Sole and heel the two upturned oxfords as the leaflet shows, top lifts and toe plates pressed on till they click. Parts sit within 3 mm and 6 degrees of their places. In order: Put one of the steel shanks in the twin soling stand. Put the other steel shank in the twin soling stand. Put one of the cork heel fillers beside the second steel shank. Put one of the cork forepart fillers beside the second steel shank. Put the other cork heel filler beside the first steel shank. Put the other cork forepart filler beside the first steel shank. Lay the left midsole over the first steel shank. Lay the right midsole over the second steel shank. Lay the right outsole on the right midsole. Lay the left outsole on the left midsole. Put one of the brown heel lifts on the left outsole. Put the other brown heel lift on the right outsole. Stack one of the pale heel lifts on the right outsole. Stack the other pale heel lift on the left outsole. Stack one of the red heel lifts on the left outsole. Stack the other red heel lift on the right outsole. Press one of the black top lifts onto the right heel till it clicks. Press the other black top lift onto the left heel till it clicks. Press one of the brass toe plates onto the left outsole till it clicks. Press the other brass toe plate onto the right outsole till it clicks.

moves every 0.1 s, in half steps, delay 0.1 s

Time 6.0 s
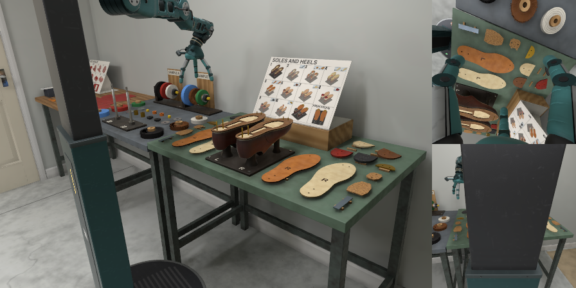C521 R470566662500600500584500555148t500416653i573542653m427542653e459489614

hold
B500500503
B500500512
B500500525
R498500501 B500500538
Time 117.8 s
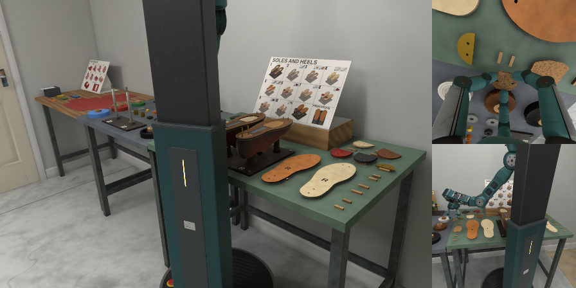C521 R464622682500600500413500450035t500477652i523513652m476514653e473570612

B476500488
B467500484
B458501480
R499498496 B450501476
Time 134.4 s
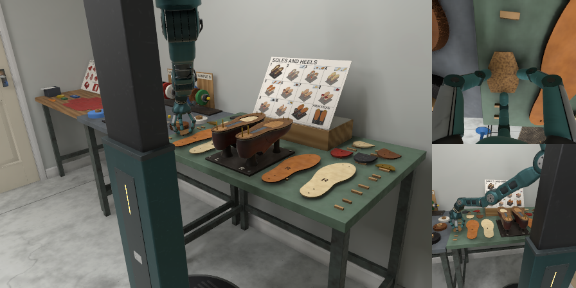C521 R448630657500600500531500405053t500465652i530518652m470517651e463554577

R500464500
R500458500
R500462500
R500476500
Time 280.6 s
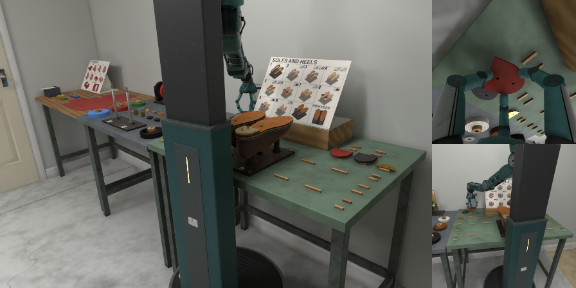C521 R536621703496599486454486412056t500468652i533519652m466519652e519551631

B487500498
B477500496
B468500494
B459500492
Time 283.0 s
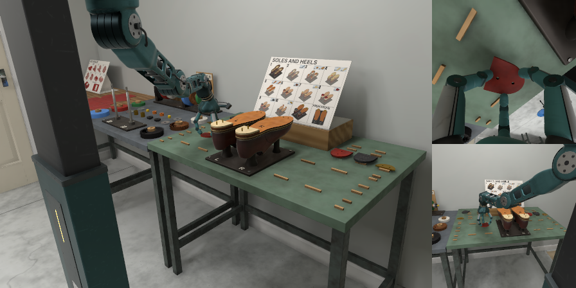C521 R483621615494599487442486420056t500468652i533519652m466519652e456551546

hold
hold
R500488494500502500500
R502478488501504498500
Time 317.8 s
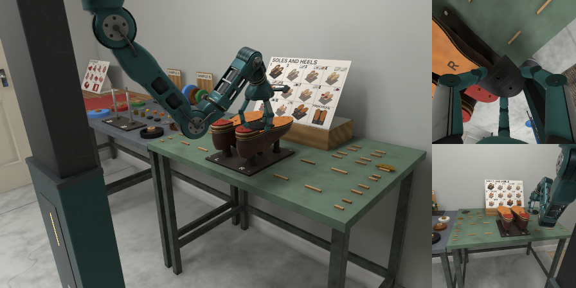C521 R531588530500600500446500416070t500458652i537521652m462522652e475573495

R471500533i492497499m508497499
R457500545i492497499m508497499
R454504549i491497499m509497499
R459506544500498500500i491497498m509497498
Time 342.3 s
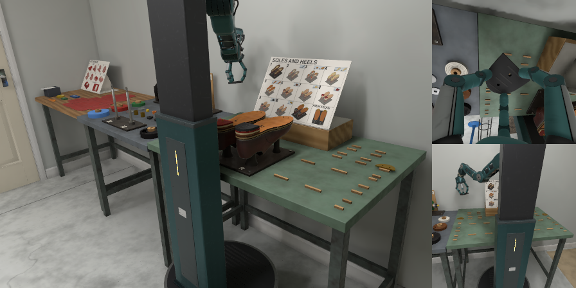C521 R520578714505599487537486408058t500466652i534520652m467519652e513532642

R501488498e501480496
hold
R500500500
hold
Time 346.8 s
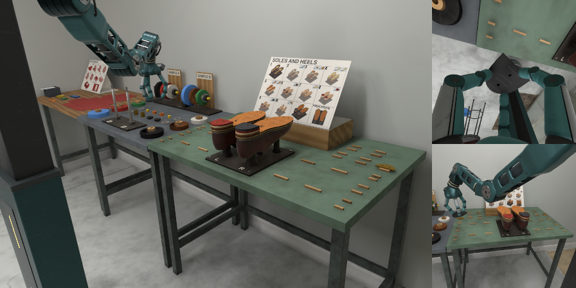C521 R429577615506599490552488415058t500466652i534520652m467519652e420532544

R606500455505478504500
R603500452505478504500
R599500449503478503500
R599498445503478503500
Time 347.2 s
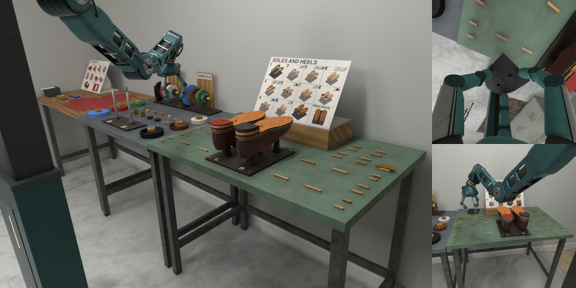C521 R451577605505600494565492425058t500466652i534520652m467519652e432534538

R596498440503478503500
R595500435503478503500
R590504431503476505500
R584512430505476506500
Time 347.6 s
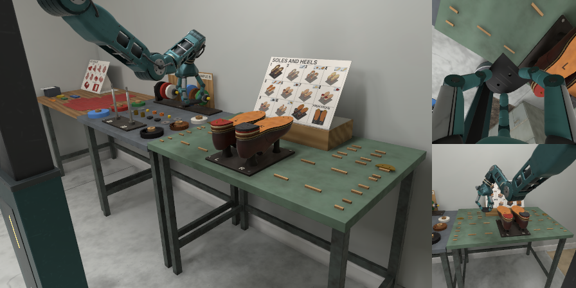C521 R469577594503600497576496435057t500466652i534520652m467519652e441534533

R572526434503480503500
R559538443502484501500
R540536460502488501500
R522526477
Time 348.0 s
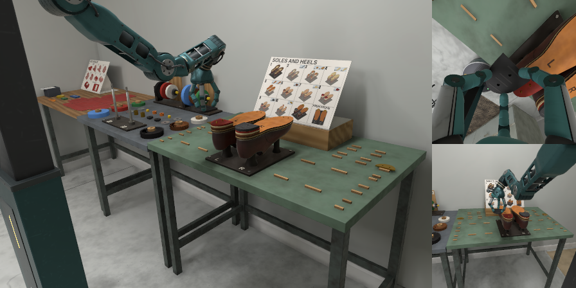C521 R483583581501600501584499446057t500466652i534520652m467519652e450533525

R507514490500498500500
hold
R500500500
hold
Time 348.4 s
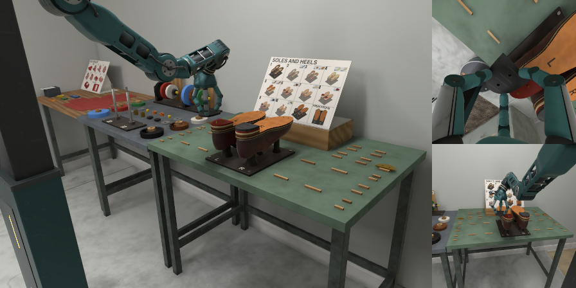C521 R485585579501600501585500448057t500466652i534520652m467519652e452534524

R502498499
R509500490
R519500481
R528500471506500494500
R533500466512500489500
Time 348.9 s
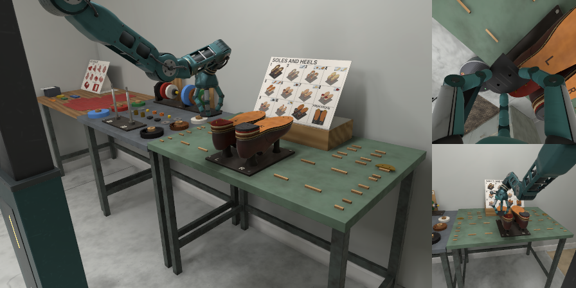C521 R487585577501600501585500448057t500466652i534520652m467519652e453534523

R531500466511498491500
R528500471504498495500
R524504478494500505500
R519506485486500510500
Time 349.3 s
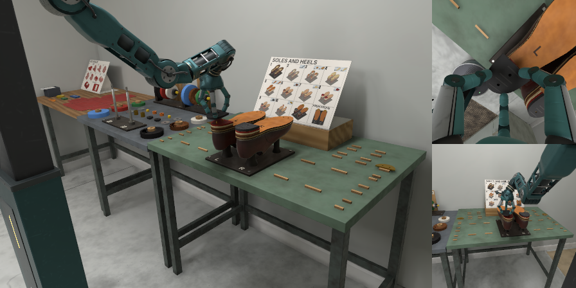C521 R493585570507600507586498448057t500466652i534520652m467519652e453537517

R516508490488500511500
R511512491
hold
hold
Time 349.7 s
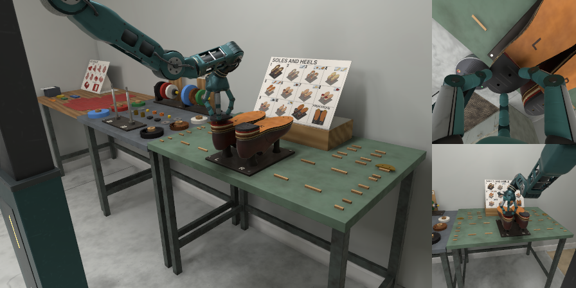C521 R497588567500600501586500448057t500466652i534520652m467519652e458531518

hold
hold
hold
hold
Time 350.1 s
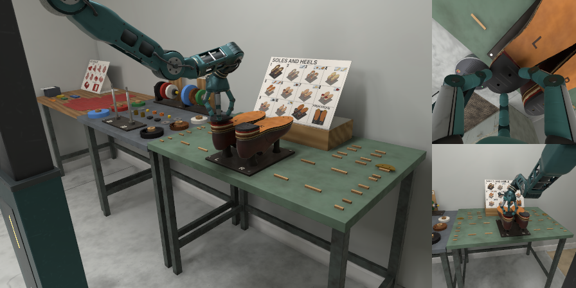C521 R497588567501600501586500448057t500466652i534520652m467519652e458532518

R502500501
hold
hold
R499500502
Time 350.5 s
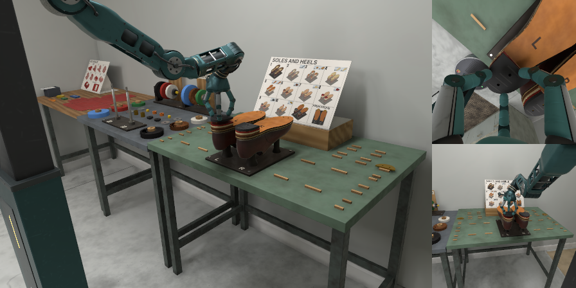C521 R497588567501600501586500448057t500466652i534520652m467519652e458531518

hold
hold
R500504500
R499508498498498499500
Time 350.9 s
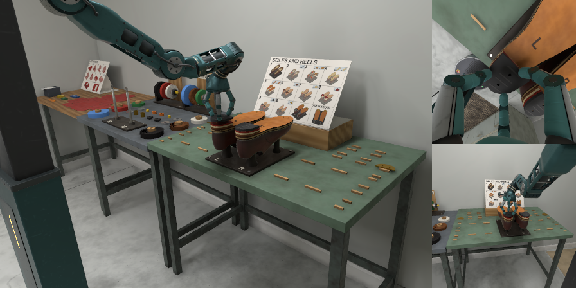C521 R497588567501600501586500448057t500466652i534520652m467519652e458531519

R499510498
R500510500
hold
R500502500
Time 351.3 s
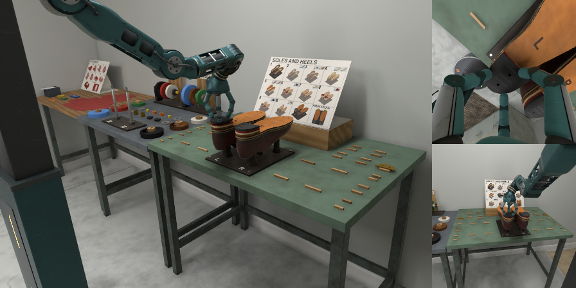C521 R497590567501600500586499449057t500466652i533519652m467519652e458531519

hold
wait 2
Rm512493496
R498502499
hold
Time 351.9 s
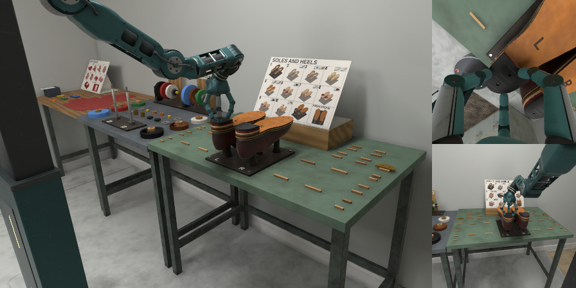C521 R497590567501600500586499449057t500466652i533519652m467519652e458531519

hold
Rt500506498
Rt500501499i494497498m506496498
Rt500490501i504502500m496502500
Rt500484501i511506500m489506500
R500500500t500484501i512507501m487508501
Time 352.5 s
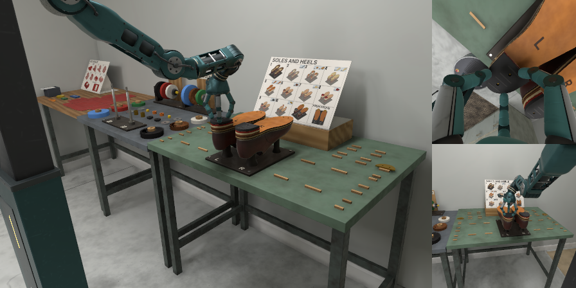C521 R496590567501600500586499449061t500462652i534520652m467519652e458531519

Rt500490500
Ri504502500
Rt500499500m499501500
hold
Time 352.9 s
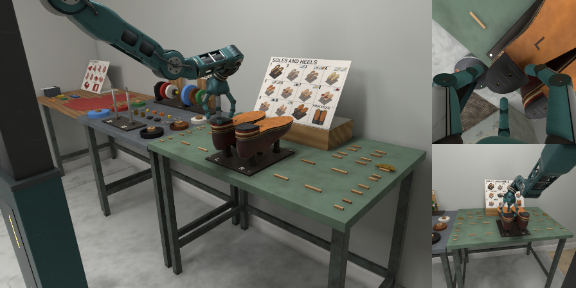C521 R497590567501600500586499449087t500448653i545526653m455526653e458531519

R500496500
R500494500
R498494499
R496494499499500502500
hold
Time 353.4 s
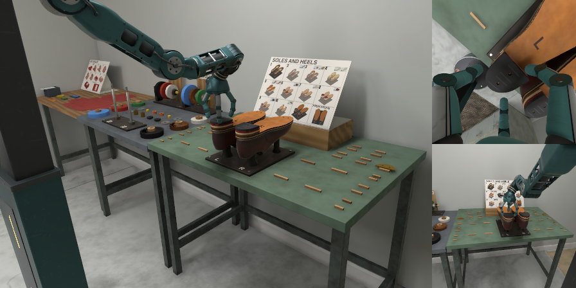C521 R496589567501600500586499449087t500448653i545526653m455526653e458531519

hold
hold
Rt500506500i495497500m505497500
Rt500511500i490494500m510494500
R500502500t500512500i490494500m510494500
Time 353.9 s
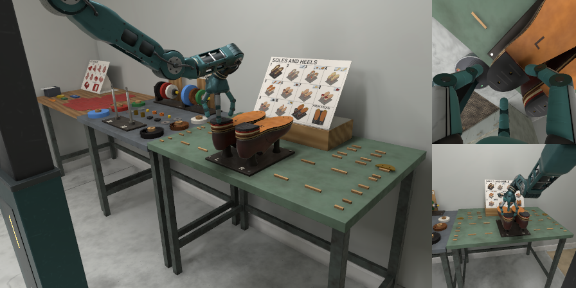C521 R496589567500600500586500449082t500451653i543525653m457525653e458531519

Rt500512500i490494500m511494500
Rt500512500i489494500m511493500
Rt500512500i489494500m511493500
Rt500511500i489494500m511494500
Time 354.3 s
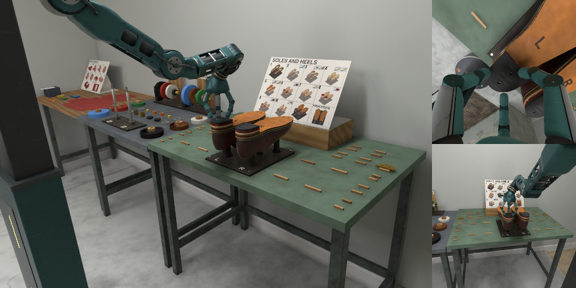C521 R496589567500600500586500449052t500467653i530517653m470517653e458531519

Rt500510497i488493496m513492495
Rt500502500i498499500m503499500
Rt500504499i495497498m506497498
Rt500515494i482490491m518490491
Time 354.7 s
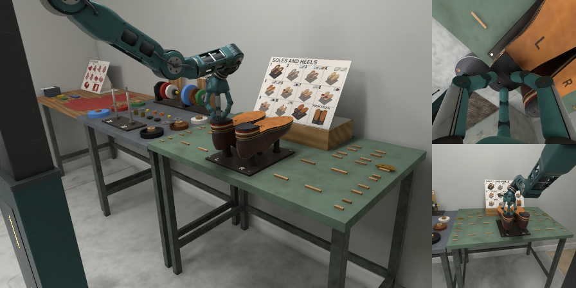C521 R496589567500600500586500449030t500476652i520512651m481511651e458531519

Rt500500501i501500501m499501501
R500502500
hold
R501506498t500496501
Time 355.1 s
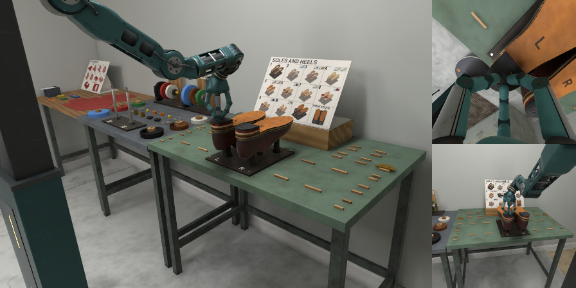C521 R496589567500600500586500449026t500478652i518510651m482510652e458531519

R499512498
R499518498
R497526497m499501500
R497534497
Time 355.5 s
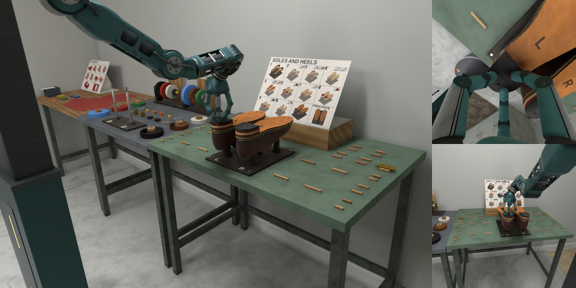C521 R496590567500600500586500449031t500476652i521512652m480512652e458531519

R495540494m498501501
R495542494m499500501
R495542496497502503500t500505498i493496498m507496498
Rt500512496i485491494m515492494
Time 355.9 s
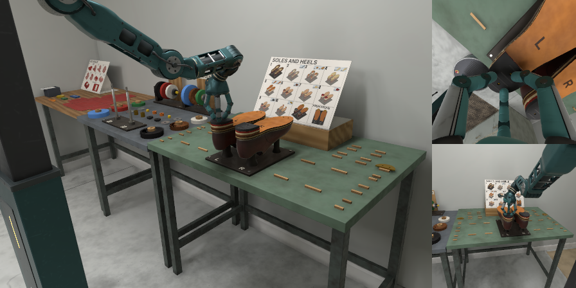C521 R496590567501600502586500449031t500476652i521512651m480512651e458531518

Rt500519492i477486487m523487488
Rt500518492i479488487m520488488
R507526490t500509497i491495494m509495494
R512508489t500485506i510506504m489506504
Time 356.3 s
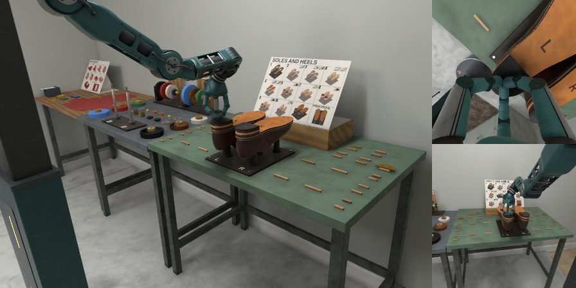C521 R494592568499600502586501449000t500491644i506504644m494503644e458532518

R513496491t500465509i531518508m469518508
R510486495t500462508i538522508m462522508
R502486501t500461505i533519505m467519505
R499494504t500474500i525514500m475514500
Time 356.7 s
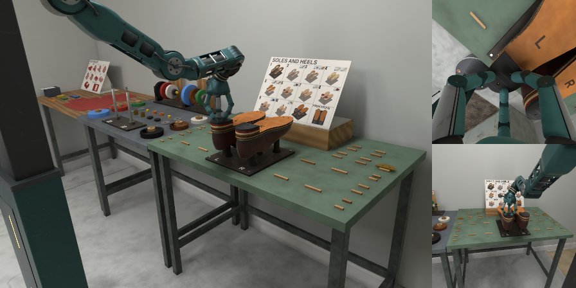C521 R497590566499600500586501448064t500458653i534520652m466520653e458532518

R498496506t500493499i511507499m491505499
R499498502500502500500t500503500i501501500m499500500
R502500501i496498500
R504502499500502500500t500504500m503498500
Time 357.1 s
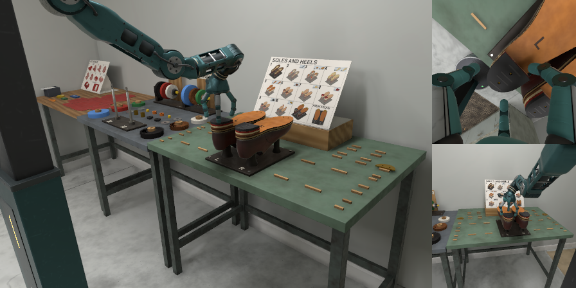C521 R496589567500600500585500448093t500446652i548528652m453527652e458531518

R504504501500502500500m502499500
R500510500
R498514499
R501518498
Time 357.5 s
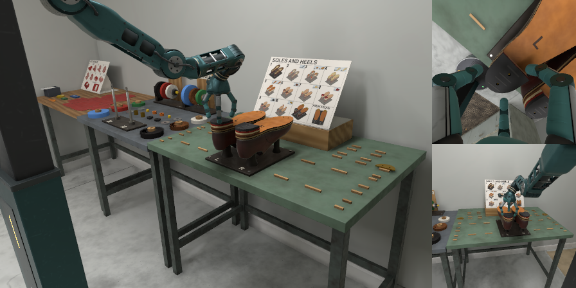C521 R497590567500600500585500447087t500449652i545526652m455526652e459531519

R502514499
hold
hold
hold
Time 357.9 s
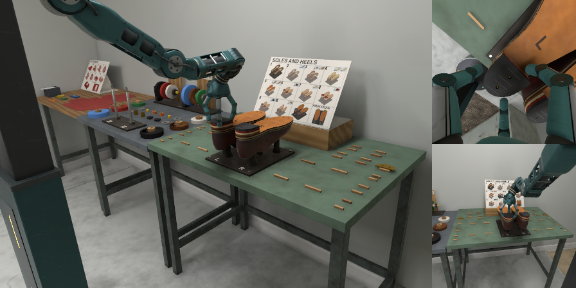C521 R497593567500600500585500447087t500449652i545526652m455526652e459531519

hold
Rt500505500i496497500m504497500
hold
Rt500505500i496497500
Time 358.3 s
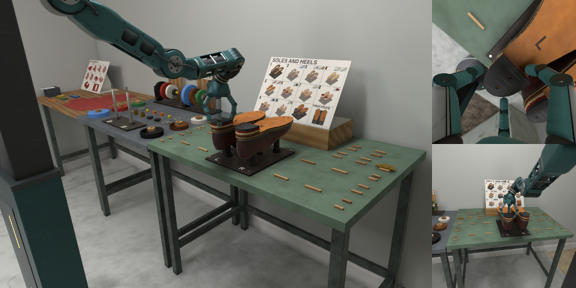C521 R497593567500600500585500447083t500451652i544525652m457525652e459531519

Rt500505500i496498500m504498500
Rt500505500i496498500m504498500
Rt500505500i496498500m504498500
Rt500499500i496498500m504498500
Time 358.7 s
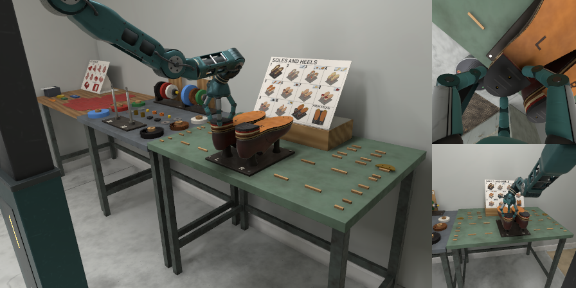C521 R497593567500600500585500447072t500456652i539522652m461522652e459531519

R500500500i496498500m501500500
Rt500503499m504498499
Rt500508499i493496499m508496499
hold
R500494500m507496499
